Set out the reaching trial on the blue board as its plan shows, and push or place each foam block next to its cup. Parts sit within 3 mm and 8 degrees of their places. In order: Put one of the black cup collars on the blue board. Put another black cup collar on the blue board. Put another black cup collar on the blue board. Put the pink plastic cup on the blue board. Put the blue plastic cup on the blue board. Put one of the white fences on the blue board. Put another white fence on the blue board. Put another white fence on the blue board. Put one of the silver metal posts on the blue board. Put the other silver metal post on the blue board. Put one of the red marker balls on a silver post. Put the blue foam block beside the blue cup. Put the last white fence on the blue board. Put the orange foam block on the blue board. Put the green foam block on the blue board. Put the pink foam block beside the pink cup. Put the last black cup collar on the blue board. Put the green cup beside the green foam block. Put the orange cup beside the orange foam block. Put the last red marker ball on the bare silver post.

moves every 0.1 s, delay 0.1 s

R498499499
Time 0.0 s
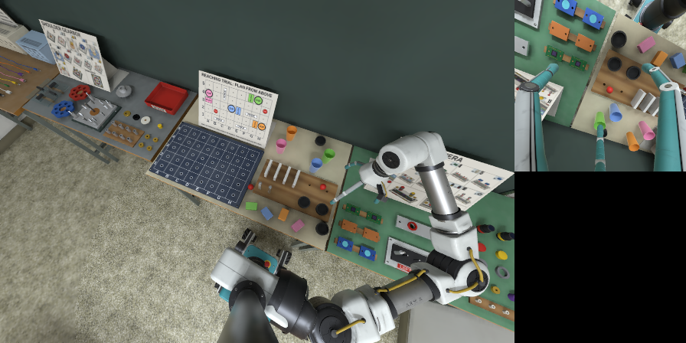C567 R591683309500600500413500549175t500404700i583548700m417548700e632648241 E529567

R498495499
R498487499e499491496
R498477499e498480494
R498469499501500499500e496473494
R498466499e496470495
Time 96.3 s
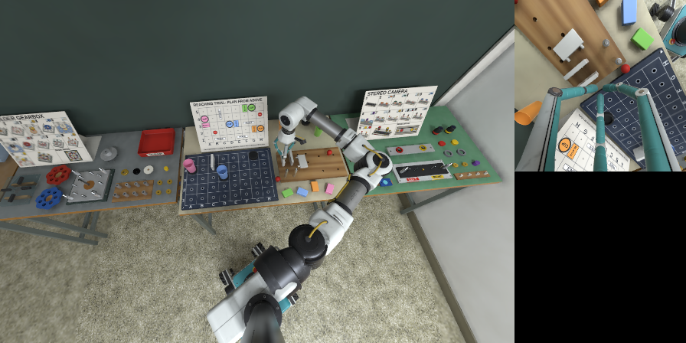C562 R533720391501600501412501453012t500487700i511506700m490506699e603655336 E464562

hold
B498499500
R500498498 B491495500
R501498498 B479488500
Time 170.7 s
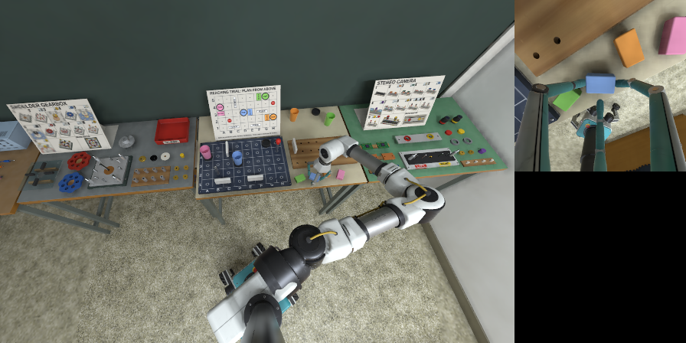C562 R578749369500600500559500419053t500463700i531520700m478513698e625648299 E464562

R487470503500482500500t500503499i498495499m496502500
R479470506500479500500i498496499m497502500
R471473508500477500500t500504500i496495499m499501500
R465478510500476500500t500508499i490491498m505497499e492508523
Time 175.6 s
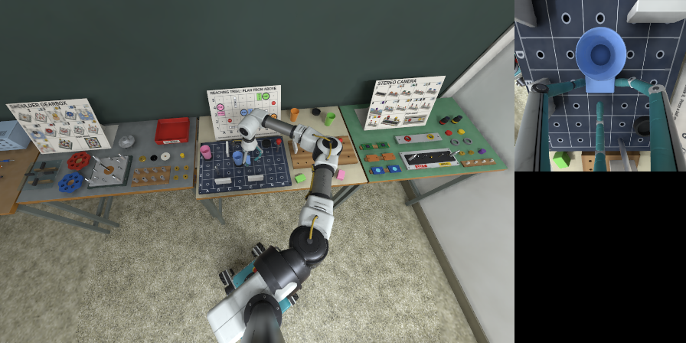C562 R489745399500600500542500591057t500463700i532519700m474515699e568662357 E464562

R500501498500499500500
R500503498t500505500i494494499m502499500
R500505498t500509498i488491497m508496498
R500505499t500512498i485489497m510494498
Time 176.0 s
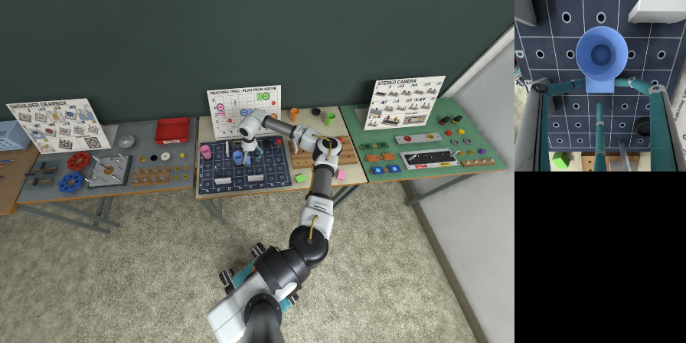C562 R490746399500600500541500591057t500463700i532519700m474515699e568663357 E464562

R500504499t500509499i490490498m505497499
Rt500506499i495489498m498501500
Rt500504499i498490499m494503501
Ri499492499m494504501
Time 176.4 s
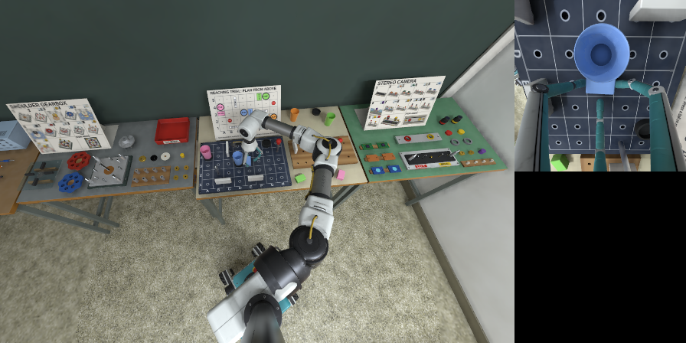C562 R490747399500600500541500591051t500464699i529521699m479512697e568663357 E464562

Rt500503500i498494499m495503501
Rm497502501
Rt500507500i493491499m502499500
Rt500506499i493492499m504497499
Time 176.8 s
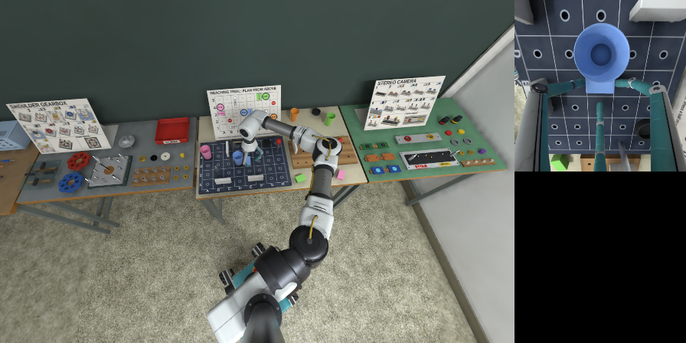C562 R490747399500600500541500591057t500463699i531520699m473515699e568663357 E464562

R500499498t500502500i498497500m501499500
R500498499t500499500i501500500m498501500
Rt500498500i502501500m496503501
Rt500497500i502501500m496503500
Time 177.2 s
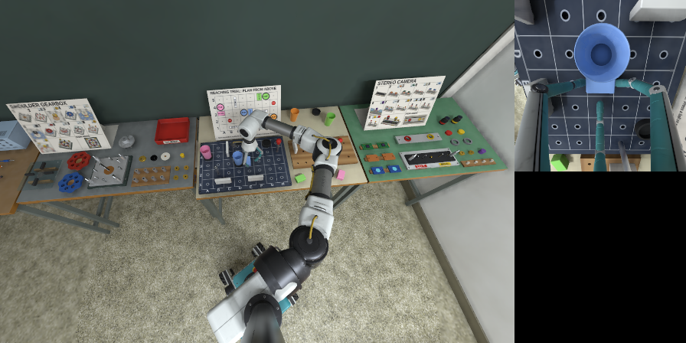C562 R490747399500600500541500591057t500462700i532521699m475514698e568663357 E464562

Rt500497500i502501500m496502500
R499497498t500495500i505502500m493504500
R500494498t500493500i507502500m489506501
R500489498t500495500
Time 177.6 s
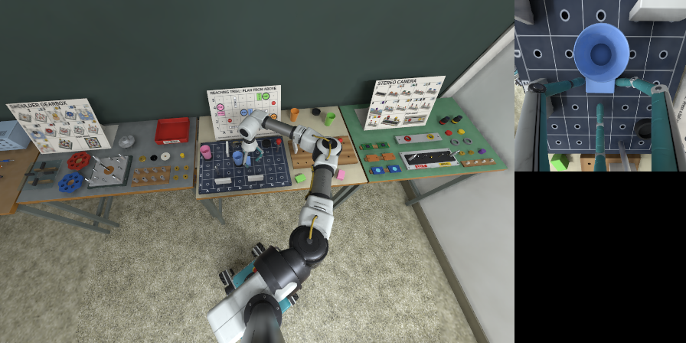C562 R490747399500600500541500591069t500457699i536523699m468518699e568663357 E464562

R500478499500503500500t500498500
R501466499500506500500m498501500
R506451501500511500500m499501500
R513442503500516500500
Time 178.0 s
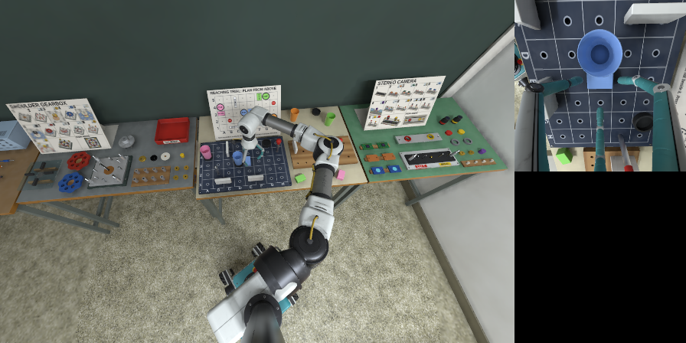C562 R490740399500600500544500590079t500454699i540523699m461523699e568662357 E464562

R525438508500520500500
R536441512499522500500
R549451517499522500500e526483489
R558462520499523500500e530487486
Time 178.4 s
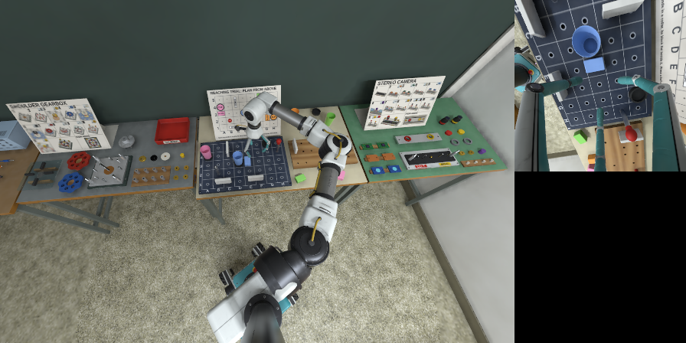C562 R498721402500600500562500578079t500454699i540523699m460523699e573656356 E464562

R564473522500523499500e531491484
R568482523500523499500e531495483
R570491524500523499500
R570498525500523499500
